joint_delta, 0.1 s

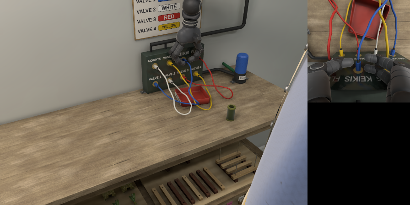R joints 92 63 -113 83 -64 -1 47, 784 -646 131, 10 -5 -99, 45 89 1, 27, tips 0 -25 158, 15 24 160, -15 25 159. Torso joints 882. Camera 99 365 650, 57 -64 -52, -76 -65 -3

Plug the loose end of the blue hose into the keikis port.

R507510503523490491510524t500487504i500514505m500520505
